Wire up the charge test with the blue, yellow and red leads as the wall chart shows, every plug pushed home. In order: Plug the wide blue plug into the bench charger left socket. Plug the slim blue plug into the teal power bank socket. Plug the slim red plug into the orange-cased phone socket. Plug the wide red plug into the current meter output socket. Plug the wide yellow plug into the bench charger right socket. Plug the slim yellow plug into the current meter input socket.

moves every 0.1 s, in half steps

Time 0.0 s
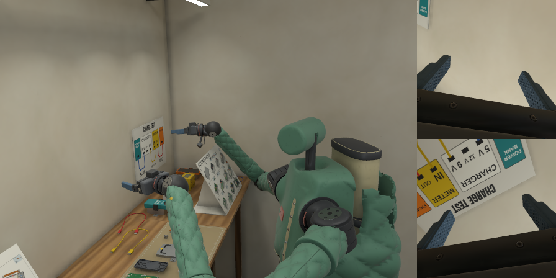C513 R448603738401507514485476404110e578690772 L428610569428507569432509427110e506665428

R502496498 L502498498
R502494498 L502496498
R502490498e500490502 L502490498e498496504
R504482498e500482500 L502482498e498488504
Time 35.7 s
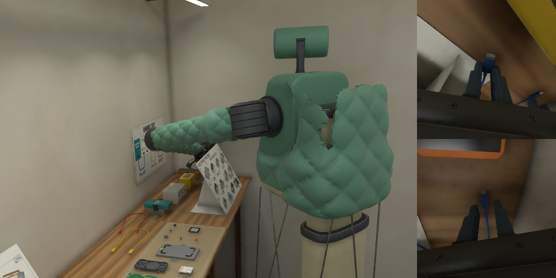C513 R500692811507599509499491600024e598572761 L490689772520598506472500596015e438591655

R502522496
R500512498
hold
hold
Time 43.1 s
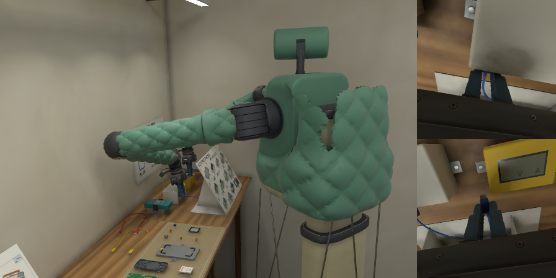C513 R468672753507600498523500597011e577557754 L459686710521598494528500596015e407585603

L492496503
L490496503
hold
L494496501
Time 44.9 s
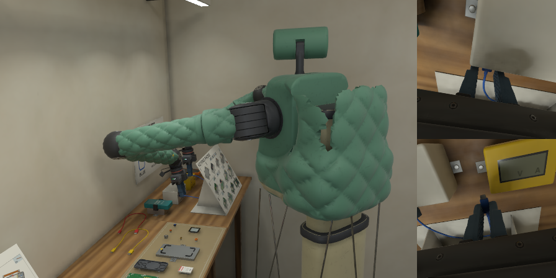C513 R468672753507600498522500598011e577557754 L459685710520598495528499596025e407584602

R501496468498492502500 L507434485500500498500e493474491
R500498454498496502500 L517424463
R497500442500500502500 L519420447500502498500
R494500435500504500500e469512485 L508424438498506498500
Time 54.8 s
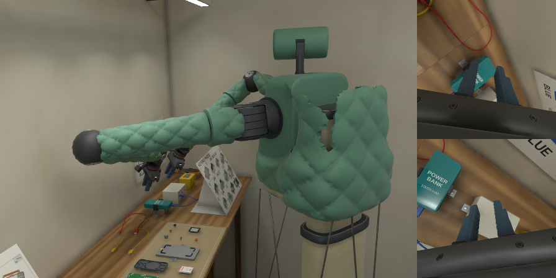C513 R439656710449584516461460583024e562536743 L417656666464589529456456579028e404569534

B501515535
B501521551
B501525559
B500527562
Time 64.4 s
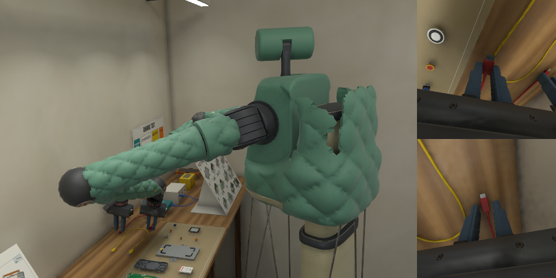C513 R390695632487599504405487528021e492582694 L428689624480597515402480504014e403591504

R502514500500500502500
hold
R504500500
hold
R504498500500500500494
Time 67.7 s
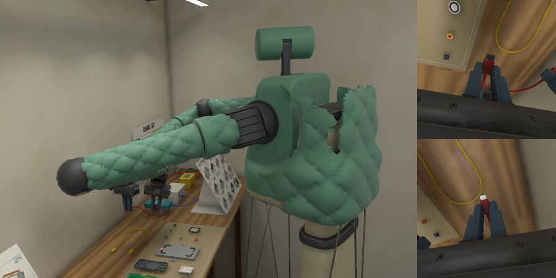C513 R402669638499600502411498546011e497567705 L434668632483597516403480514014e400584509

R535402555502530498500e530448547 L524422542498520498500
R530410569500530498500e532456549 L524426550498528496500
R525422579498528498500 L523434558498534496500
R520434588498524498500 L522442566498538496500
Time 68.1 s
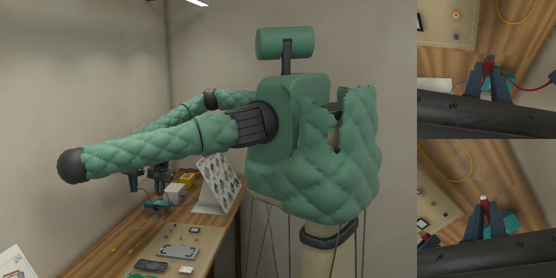C513 R407652653501600502423499564011e505555717 L438654643489598518408483535014e397578518

R522446596498522498500e538478544 L522450570498538496500
R529458603500520500500e546482548 L526464573496536496500
R535468606500518500500e553490553 L530474573498532496500e491490580
R542478610500516502500e557502555 L533486575498528496500
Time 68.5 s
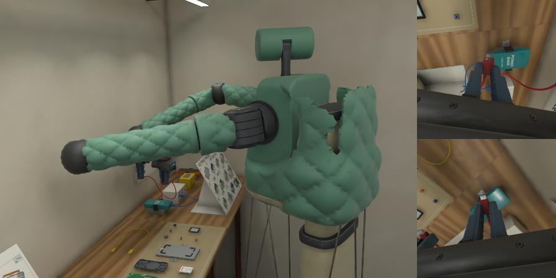C513 R411645672501600501431500573011e517549729 L442648656496598518417487555014e395575533

R545486608498516502500e558500551 L533494575498524498500
R548494609500516502500 L536502573498520498500
R549496605500516500500 L532500573500514498500
R549496603500518500500e560510544 L528496573500512498500
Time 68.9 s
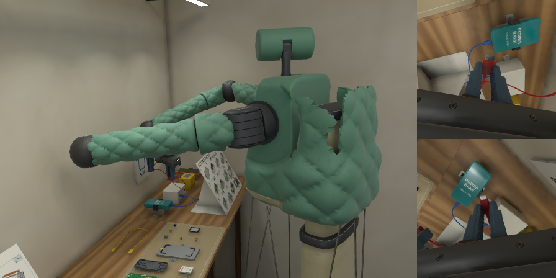C513 R422644697500600500441500581011e532548742 L449647674501599517427489567015e395576550

R551498603500520500500e559506539 L525494575500510498500
R553500605500522500500e559510537 L525494577498506498500
R553502603500524500500e555514533 L525494577498504498500
R553502603500524500500e557514531 L525492577500506498500
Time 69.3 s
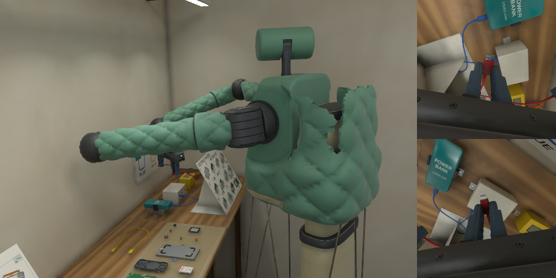C513 R432645719500600500456500590011e546547751 L454647691504599516430491571015e397577567

R553500603500524500500e558514529 L525492579500508498500
R553500603500524500500e556518527 L525492581500512498500
R553500605502524500500e550514523 L529494583498514498500
R553502605502522500500e548518520 L529496581498516498500
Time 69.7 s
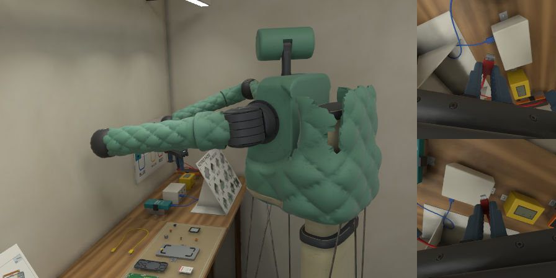C513 R443645741500600500472500596011e561548757 L459646708507599514436493577015e401577584

R553502603502522502500e545516518 L529498583498518500500
R556512597500524500500e545522516 L527502581500518500500
R558516596500524500500e539522514 L529506579500518498500
R560526590500524500500e539526512 L530510573500518498500
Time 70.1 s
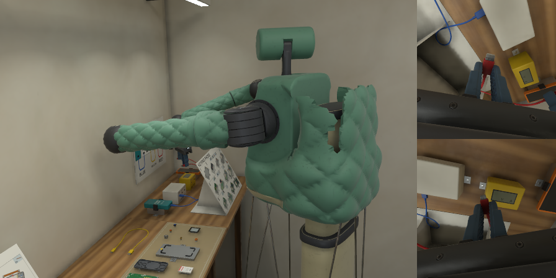C513 R454649762499600500488500599011e573549762 L465647725510599512447495585015e408578601

R564532588502524500500e537530511 L530516571498518498500
R565542578502524500500e533540511 L528524569498518500500
R570550575502526500500e531536509 L526532567498520500500
R573564561500526500500 L525550558498520500500
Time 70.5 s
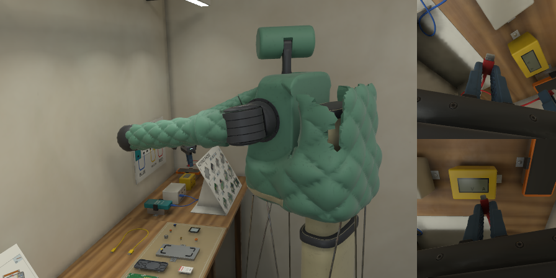C513 R468659779499600501506499600011e585553765 L470654740512599508460498591015e418580616

R569568554500524500500 L521558552498518498500
R566570546500524500500 L518558550500518498500
R567578538502524500500e520546502 L518568544500518500500
R556564527502518500500e506538501 L513558533500514500500
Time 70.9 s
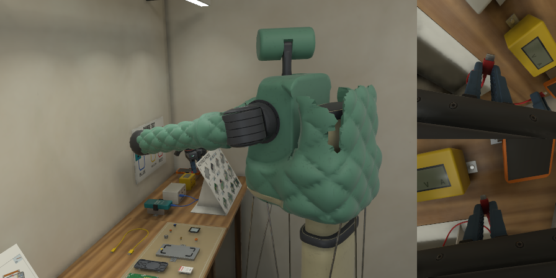C513 R482675789499600501523500597011e594561766 L474668751514599505472500596015e427588627

R542544520502512500500 L510542523500510500500
R521520508500508500500 L505518510500506500500
hold
L500496496
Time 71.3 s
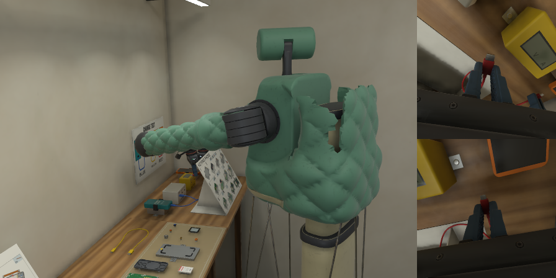C513 R486680791499600501528500596011e597563767 L475672753514599504475500597015e432591631

hold
R500498498
hold
R498498498 L500498498
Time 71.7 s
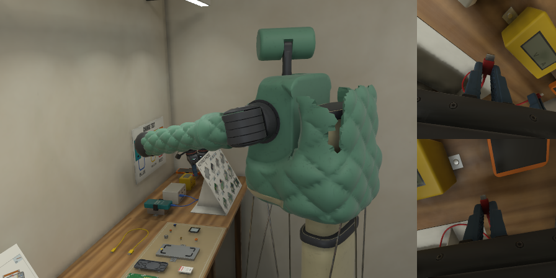C513 R486680791499600501528500596011e597564767 L475672753514599504475500597015e432592631

L498498496
hold
hold
hold
hold
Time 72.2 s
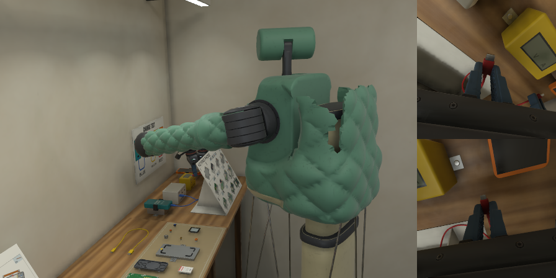C513 R486680791499600501528500596011e596564767 L475672753514599504475500597015e432592631

R505504516
R509514537
R513522551500498502500
R515522556502498502500
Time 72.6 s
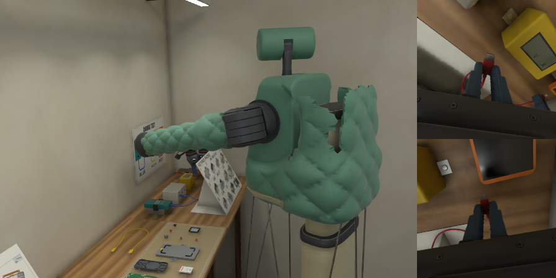C513 R487683798499600500527500596011e596567767 L475672753514599504475500597015e432592631

R510518549e470528493
R501510536
R494502518
R495500506
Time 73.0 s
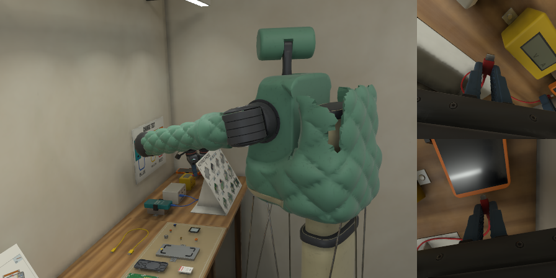C513 R488687807498600501527500596011e594569766 L475672753514599504475500597015e431592631

R494496499
R496496498
R494496499
R492496499
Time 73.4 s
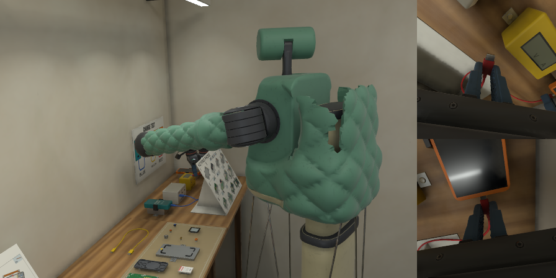C513 R487687807498600501527500596011e593569766 L475672753514599504475500597015e432592631

R490496499
R488496499
R486496501
R486496501
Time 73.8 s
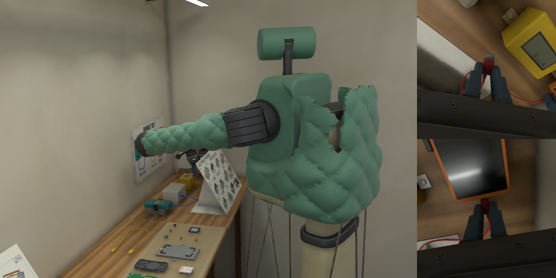C513 R486686807499600501527500596011e591570766 L475672753514599504475500597015e432592631

hold
hold
hold
hold
R492496499
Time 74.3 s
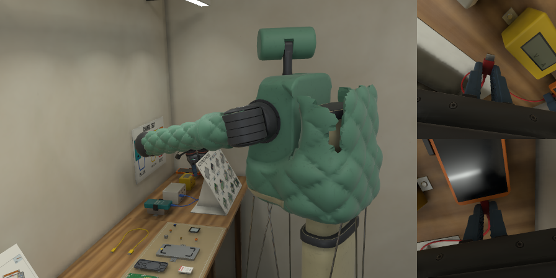C513 R485686808499600501527500596011e590570765 L475672753514599504475500597015e432592631

R490496499
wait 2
R494496499
R498496498
R500496498
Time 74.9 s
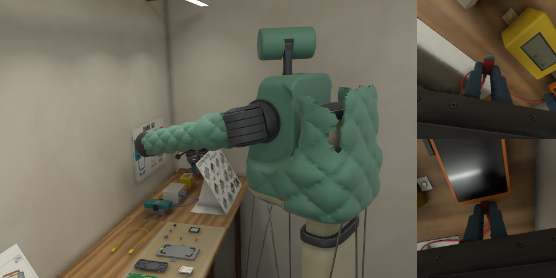C513 R485686808499600501527500596011e591570766 L475672753514599504475500597015e432592631

R502496496
R502496496
hold
hold
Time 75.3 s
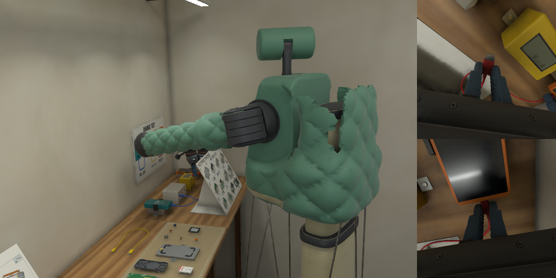C513 R485687808498600501527499596011e592570766 L475672753514599504475500597015e432592631

R502496496500500500510
hold
hold
hold
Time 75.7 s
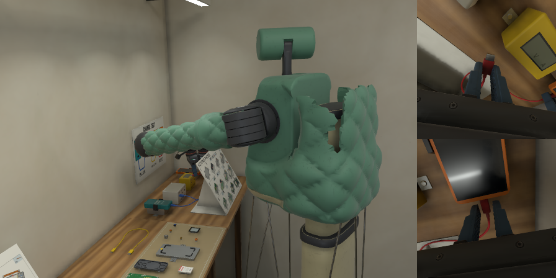C513 R486687807498600501527500596021e592570766 L475672753514599504475500597015e432592631

R500484496 L500498500500504500500
R500464496 L502502504500510502500
R498438498e490482499 L505508509500518502500
R496416500500500498500e484474501 L507512513500524502500
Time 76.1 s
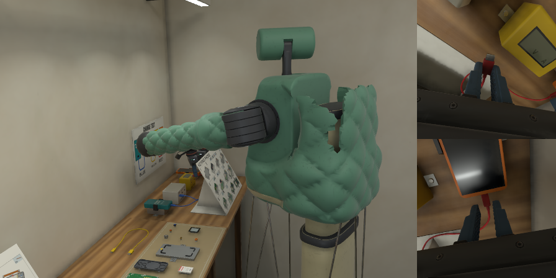C513 R485679807498600501527500596021e594567766 L475674755514599502484500599015e433592633

R486406505e478472498 L505518514502528502500
R471412507e460484496 L505522516502530504500
R455428510498500498500 L505522516502530504500
R440446517 L505522516502530502500
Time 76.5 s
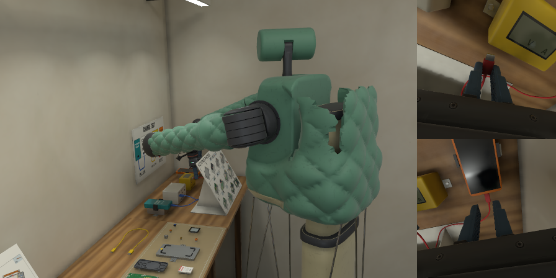C513 R478662810499600500527500596021e591559766 L476679759512599500505499600015e439594637

R432466518 L505522516502530502500
R434482516500502498500e395526479 L505522512500528502500
R445492513e408526476 L505516510502522502500
R461492507 L504512504502516502500
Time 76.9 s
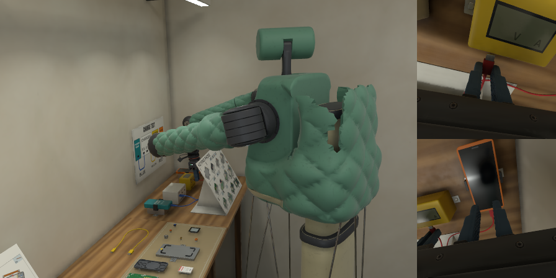C513 R465660814500600500528500596021e577560763 L477684762511599498524499597015e444595642

R478494502 L502510498502510502500
hold
hold
hold
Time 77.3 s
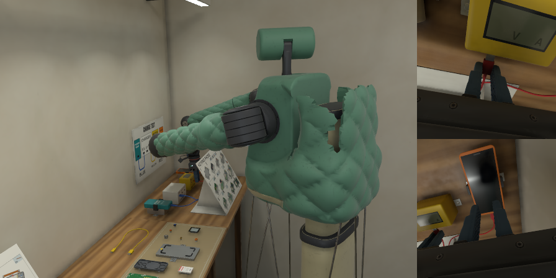C513 R463659814500600500528500596021e573561762 L477685762510600498527499596015e445596642

hold
hold
hold
R500494496
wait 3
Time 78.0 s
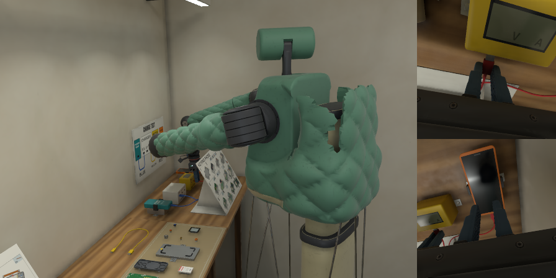C513 R463659814500600500528500596021e573561762 L477685762510599498527499596015e445596642

L507498513500502500500
L512500527498502498500
L519502540
R502496498 L516504544
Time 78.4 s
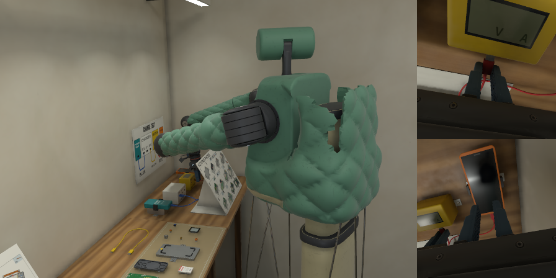C513 R463659814500600500528500596021e573561762 L479686767511599497527500596015e452597647

L509502535
L498498520
L491496507
L492494501
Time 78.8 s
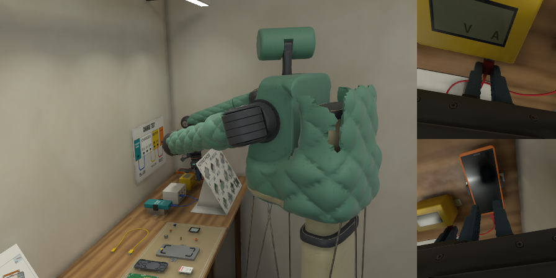C513 R463659814500600500528500596021e573561762 L480686773511599497527500596015e459597652

L494494499
L496496500
L496496500
L494496497
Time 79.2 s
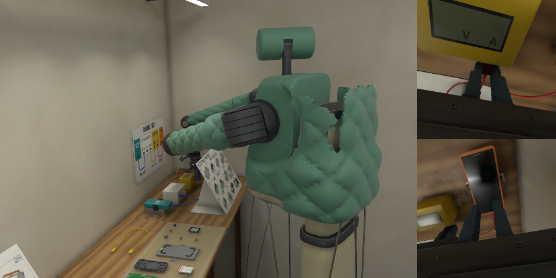C513 R463659814500600500528500596021e573561762 L479687774511599497527500596015e460597652

L492494497
L490494499
L488494499
L486494501
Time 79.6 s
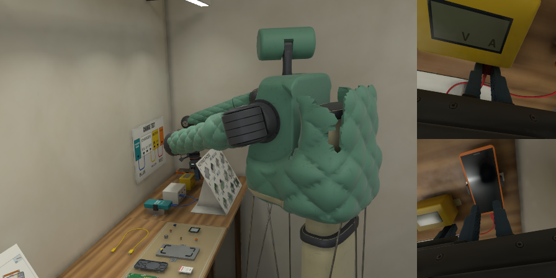C513 R463659814500600500528500596021e573561762 L478686774512599497527500596015e460597652

L486496501
hold
hold
L488494501
L484494503
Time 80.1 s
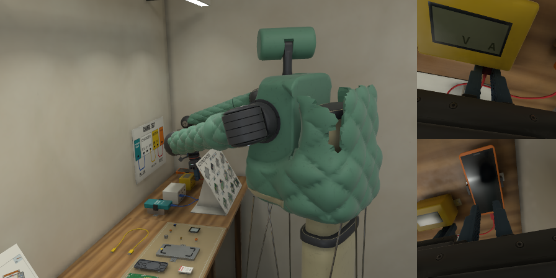C513 R463659814500600500528500596021e573561762 L477686774512599497527500596015e460597653

L482496502
L480496504
hold
hold
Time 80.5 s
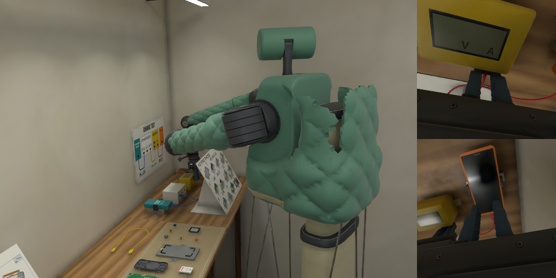C513 R463659814500600500528500596021e573561762 L476686774512599496527500596015e461597653

L492494499
L498494498
L502494496
L504494496
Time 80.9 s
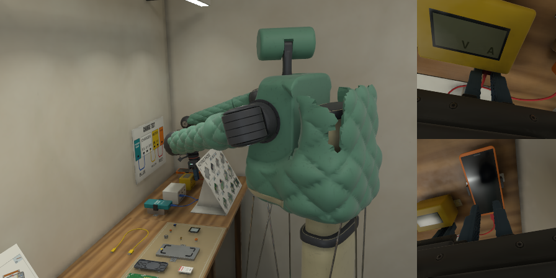C513 R463659814500600500528500596021e573561762 L476687774511599497527500596015e460597653

hold
hold
L504494496500502500510
hold
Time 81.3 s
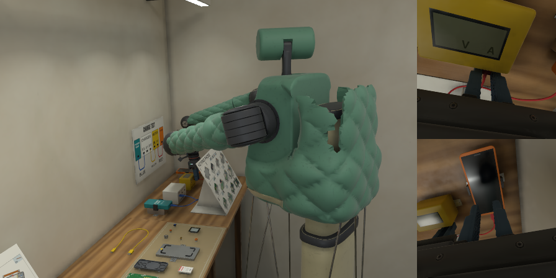C513 R463659814500600500528500596021e573561762 L476687774511599497528500596015e460597652

L504494496
hold
R500492496 L498484496
R500484496 L501462494
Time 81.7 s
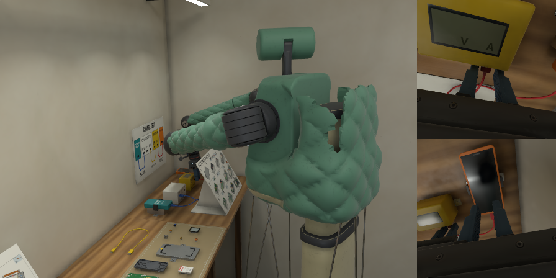C513 R463659814500600500528500596021e573561762 L477686774511599497528500596025e460597653

R499476494502496500500 L499448488
R497470490506492501500 L498452478
R496468478510488503500 L491458465504494498500
R495464461514486505500 L486452453508490499500
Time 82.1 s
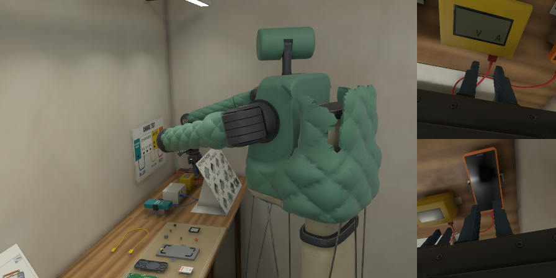C513 R463654812499600504523497597021e576557763 L476677771511599498527499596025e451592648

R496464449516482505500 L481446440512484499500
R495460441518480506500e510474501 L480438432516480499500
R496462433518478506503e508474501 L476434428518476500500
R496460429517476508500e514476501 L475432421518474500500
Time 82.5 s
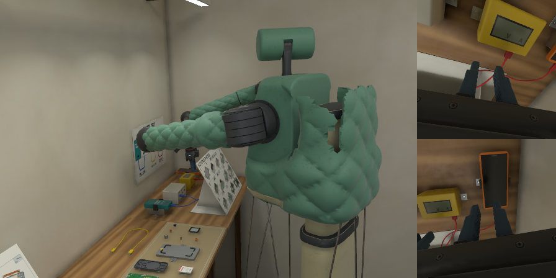C513 R462647801493599515510485598021e583549764 L472665758510599511514488598025e431586632

R497462425517474510500e516480501 L473430419520472500503
R497468423517474510500 L473434419522472502500
R497470421517474512500 L471434417522470504500
R495474421517474512500 L471436417522470504500
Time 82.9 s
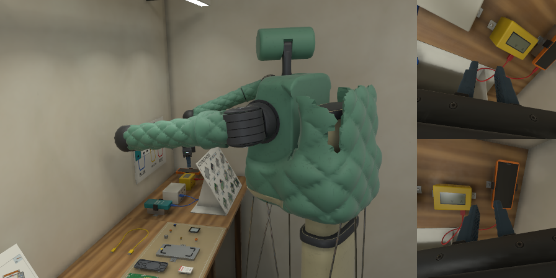C513 R461641786482595526493473596024e590543765 L466651742504596528494473596028e414579611

R497480423517474512500e506496501 L471442419522470506500
R495488425515474511500e502500500 L471448421520472506500
R494494429513476511500e496502500 L474456427518474506500
R496498433511478511500 L476466432517474508500
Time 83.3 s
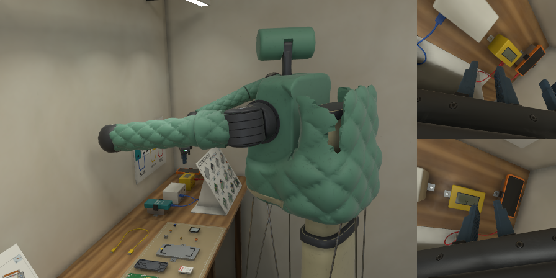C513 R460638771469590532478461589024e594540765 L460641726493591541476458588028e404575593

R497496442509482509500 L479478442513478507500
R498496452507484509500 L483490448511480507500
R499496466505488507500 L487496463508486505500
R500498482
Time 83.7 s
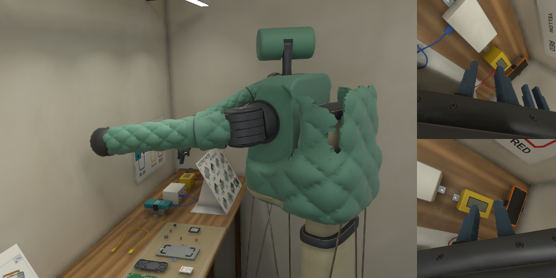C513 R459638761460586533471454584024e597541766 L457638715483586547467450580028e401576583

hold
hold
hold
L500496496 B500501505
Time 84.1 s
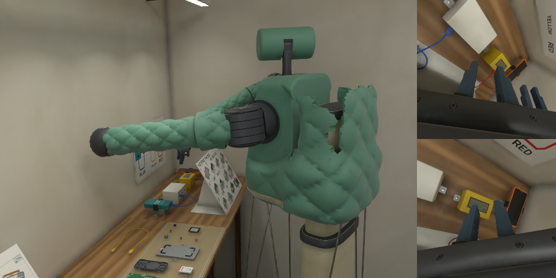C513 R459638761460585533471454584024e596541766 L457638715482586547466450580028e401576582

B499502519
B497504536
R497494492 B496505550
B495506559
